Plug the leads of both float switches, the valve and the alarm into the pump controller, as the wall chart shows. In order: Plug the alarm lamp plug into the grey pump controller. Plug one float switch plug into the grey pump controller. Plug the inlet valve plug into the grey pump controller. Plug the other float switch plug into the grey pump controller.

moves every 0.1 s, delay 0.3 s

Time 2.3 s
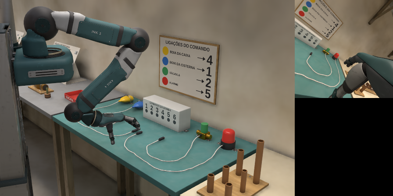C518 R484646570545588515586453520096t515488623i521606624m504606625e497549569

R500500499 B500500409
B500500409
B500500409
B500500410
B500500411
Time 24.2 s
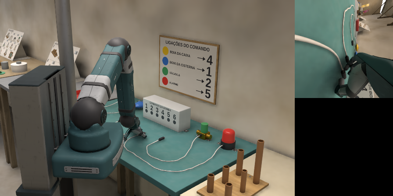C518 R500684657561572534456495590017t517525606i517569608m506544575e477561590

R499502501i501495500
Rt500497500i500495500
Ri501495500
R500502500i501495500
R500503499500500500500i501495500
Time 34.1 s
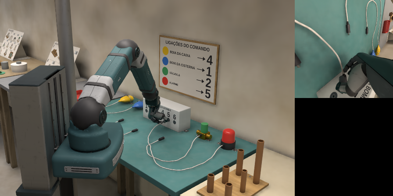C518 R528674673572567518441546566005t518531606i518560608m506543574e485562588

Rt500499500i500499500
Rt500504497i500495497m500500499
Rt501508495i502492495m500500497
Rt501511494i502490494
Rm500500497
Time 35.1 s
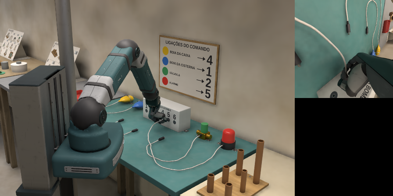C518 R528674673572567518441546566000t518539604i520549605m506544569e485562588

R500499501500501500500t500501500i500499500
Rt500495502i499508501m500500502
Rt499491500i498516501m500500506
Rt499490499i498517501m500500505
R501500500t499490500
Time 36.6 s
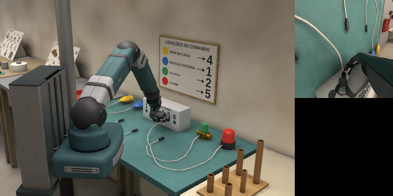C518 R529674674572567518441546567014t518527606i517568607m506543574e486564588

Rt500505500i500495500
hold
R500500500i501495500
Ri501495500
Rt500501500i501495500
Rt500501500i500495500
Rt500503500i500495500
R500501500t500500499i500499500
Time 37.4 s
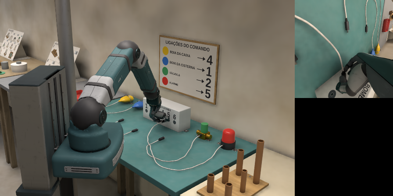C518 R529674674572567518441546567006t518532606i518562608m506543574e486564588

Rt501503498i501497498m500500499
Rt501507496i502494495m500500497
Rt501509496i502491495
Rm500500497
Rt500510495i501490495m500500497
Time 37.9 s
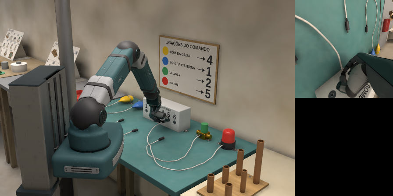C518 R529674674572567518441546567003t518532606i518558608m507543574e486564589

R499500500t500507497i500493497m500500497
Rt500506497i501494497m500500497
R500498499t501509495i502491495m500500497
R501498499m500500497
R502498499t500510495i501490495m500500497
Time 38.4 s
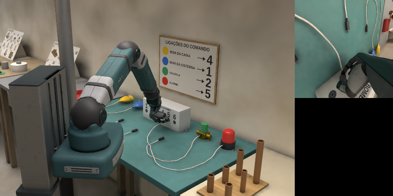C518 R529674674572567518441546567002t518533607i518558608m507543568e486564589

R503498500
R503497501500501500500
R504497502t501513493i503488493m500501499
R505498503t501514492i503486492
R506499503t501516491i501484490m500501499
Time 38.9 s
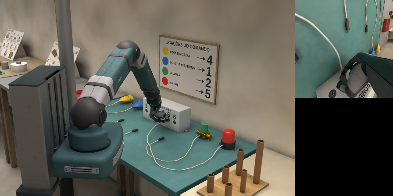C518 R530674674572567517441546566002t518533607i518558608m507544564e486564588

R505500504t502518490i499484489
R506498505t502520489i502481487
Rt502520488i503480485
R505498504
Ri504480486
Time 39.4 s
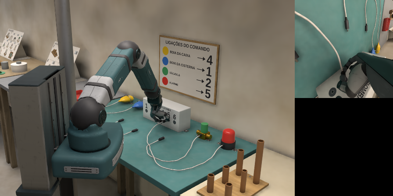C518 R531673675572567517441546567002t519534606i519558608m507545563e486564588

hold
hold
hold
hold
hold
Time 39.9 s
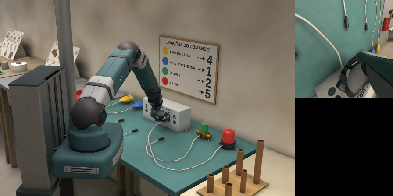C518 R531673675572567517441546567002t519534606i519558608m507545563e486565589

hold
R504499501501501500500
R504499502
R505499502
R505499503
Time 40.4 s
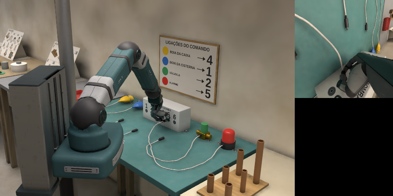C518 R532673675572567517442546567001t519535605i519558608m507545563e487565589

R505499503
R505498503
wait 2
R501499501
R498499499t500519489i504479485
R497499498500500500500
hold
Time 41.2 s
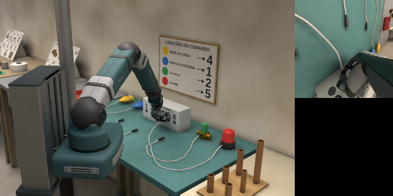C518 R532674675572567517442546567001t519535606i519558608m507545563e487565589

hold
hold
R499500499t501510495i502488493
R499500500t500501500i500499500
R500500500t500498500i499502500
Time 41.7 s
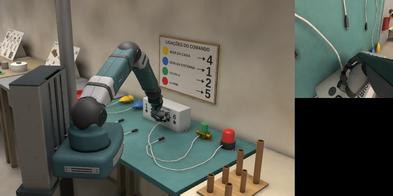C518 R532673675572567517442546567001t518535606i519558609m507545563e487564588

Rt500496500i497505500
R499499500t498490500i498511499m500499503
R498498499t499489501i498511499m500499506
Rt499495500i498507499
Ri499502499m500500506
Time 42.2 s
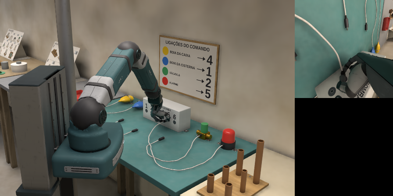C518 R531673675572567517442546567007t518531606i519561609m507545563e486564589

Rm500500506
Rt500501500i500499500
hold
R497497499500499500500
R493494499
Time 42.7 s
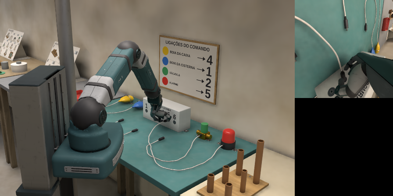C518 R531673675572567517442546567017t517524606i517570608m507543573e486564588

R483486496501498500500
R473480493502498501500
R464480491505500502500
R458485490508502504500
R455493490511504505500
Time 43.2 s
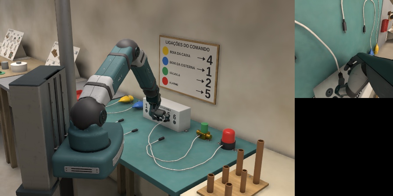C518 R526669674572567519440545566017t517525607i517569608m507544574e483558586

R454498490513505507500
R455502490514505508500
R457504491514505509500
R463512492513504509500
R471520494512504508500
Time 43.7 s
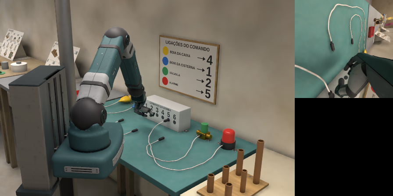C518 R504664669567569527441527576017t517525607i517569608m507544574e473548582

R482525496509504507500
R491524498506503505500
R496516499503502503500
R498508499502501501500
R499503500
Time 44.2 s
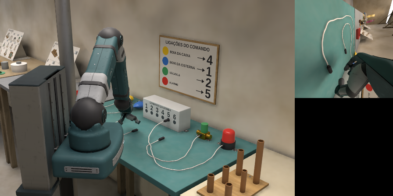C518 R490673666559572537445503584017t517525607i517569608m507544574e470553587

R500502500500500500500
R500500500
hold
hold
hold
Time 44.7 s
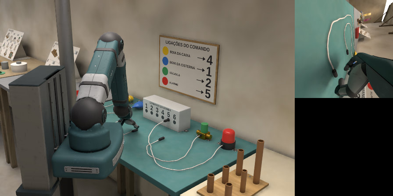C518 R489676666559572538446500584017t517525607i517569608m507544574e470555588

R501503501501501501500
R502506501502502501500
R502511501503502502500
R502514502503502502500
R502515501
R501513501t501504500i501495500
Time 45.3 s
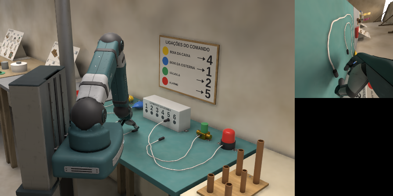C518 R489678667558572538447498585017t517525607i517569608m507544574e470558590

R500509500
Ri500495500
R500502499t500503500i500495500
Ri500495500
Rt500502500i501495500
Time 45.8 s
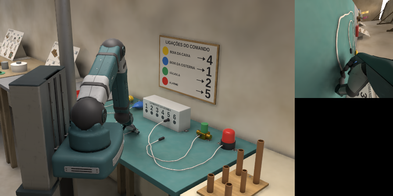C518 R490684667558572538449495586011t518528607i518565608m507544574e471563592

R500501500t501503500i501495500
Rt501504500i501495500
R500501500t501502500i500499500
R500502500t501502498i501496497m500500499
Rt501506496i501493495m500500497
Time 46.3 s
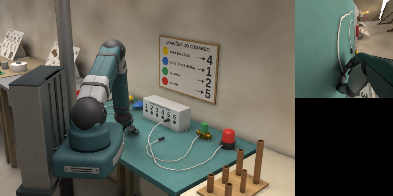C518 R490684667558572539449495586004t517531606i519558608m507544574e471563592

Rt501509496i502490494
R500502500t501508497m500500497
Rm500500497
Rm500500497
Rm500500497
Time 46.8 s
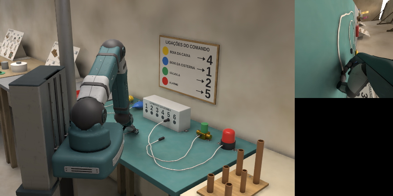C518 R490684667558572539449495586003t518533606i519558608m507544571e471563592

R500503499500500500500
Rm500500497
hold
R500502499m500500497
R500498500
R501492500498499499500
R503481501496497496500t500505497i501491495m500501499
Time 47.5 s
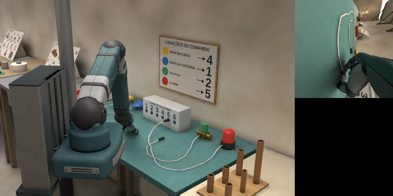C518 R490684667558572539449495586002t518534606i519558608m507544565e471563592

R507473502493496494500t500502498i500494496
R514475505489495493500t500501499i500495497m500501499
R522483507487494492500
R527492508486494491500t499501499
R530496508486493491500t499502498i501494496
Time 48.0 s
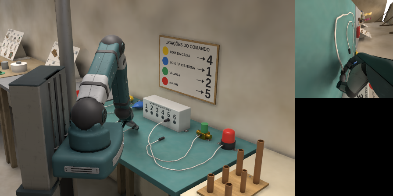C518 R492676668560571536445504584003t518534606i519558608m507545563e471555588

R533498510485493492500t499504498i501493496
R534499513486494494500i502492495
R535500517490496496500t500506497i502491494
R533500519494499497500t500507496i501490494
R527501518497500499500i501490494
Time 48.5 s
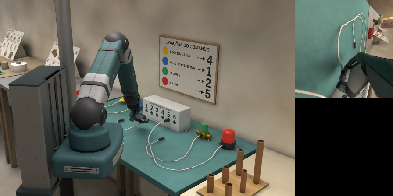C518 R507673672568569526439533572003t518533606i519558608m507545562e477557588

R520501515499501500500
R512500509500501500500
R506499505t500505497i501491495
Rt499501499i500494497
Rt499500499i500495497
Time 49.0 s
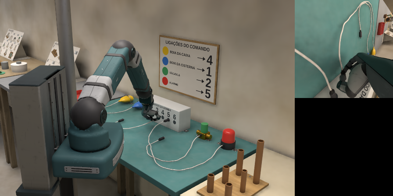C518 R520674680570569520439541568003t518534606i519558608m507545562e481564590

hold
hold
hold
R501501501
R503501502
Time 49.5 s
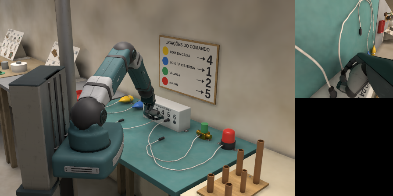C518 R521673681570569520440541568003t518533606i518558608m507545562e482565591

R503501502
R503500502500500500500
R502499502
R502499502
hold
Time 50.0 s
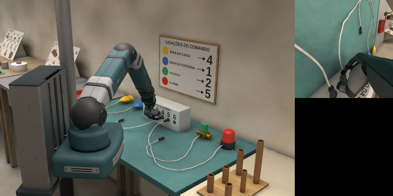C518 R522674682570569520440541568004t518533606i518558608m507545562e482567591

R501500500
hold
hold
R501500500t499503499i501494497
R502500501t500506498i502491495m500500501
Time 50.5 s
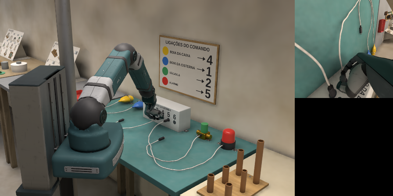C518 R523674683570568520440542568004t518533606i518558608m507545562e483567591

R503499501t500507497
R503499502t500509495i502488493
R504499502500500500500t500511494i502487491
R506499503t500513493i503485490m500500499
R507499504500500500500t501515492i504483489
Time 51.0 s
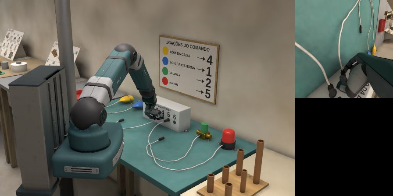C518 R523674683570568520440542568003t518533606i519558608m507545563e483567591

R506500505t501516491i502482488
R506499506500500500500t501517490i503481486
R507499505
R507498505i504481487
hold
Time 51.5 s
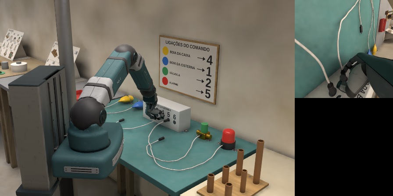C518 R524674684570568519440543568003t519534606i518558607m507545562e483569592

hold
R505499502
hold
R502499500
R499500498
R498500498500500500500
hold
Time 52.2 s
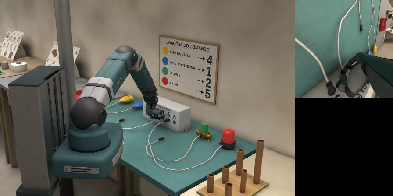C518 R525674685570568519440543568003t520534606i519558607m507545562e483569592

hold
Rt500513493i503484490
R500500499t500505498i501494497
Rt500499500i500501500
Rt500496501i500503500
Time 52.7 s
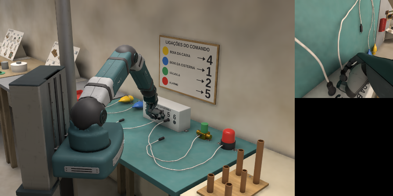C518 R525674684570568520440543568003t519534606i519558608m507545562e483569592

R500499500t500494502i500505500
R499498500t499490500i499512499m500499505
Rt499494499i499509499m500498507
Ri499505500m500498508
Rm500500506
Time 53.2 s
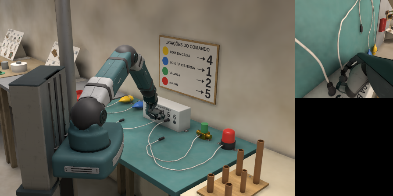C518 R524674684570568520440543568009t518529608i519562608m507545563e483568592

Rm500501505
R499499499
R497497499500499500500
R493493497
R485485491501499500500
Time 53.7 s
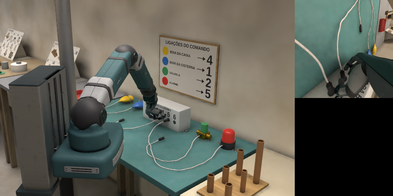C518 R524673684570568520440543568017t517524606i517569608m507543572e483568592

R479477483503500501500
R483479469507504501500
R494487456510508502500
R504495450512512503500
R509499450513513504500
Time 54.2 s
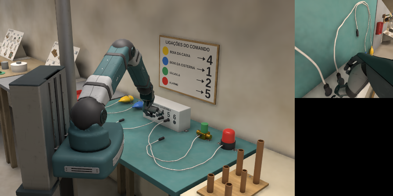C518 R517666679570568522439540568017t517524606i517569608m507544574e479556586

R511501450513513504500
R512503452513513503500
R511511457513512503500
R509519464512511503500
R507525477510508503500
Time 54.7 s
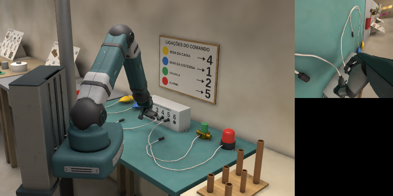C518 R520664654571567523454519586017t517524606i517569608m507544574e482545577

R504525489507505502500
R502519495504503501500
R502510498502501500500
hold
R500501500
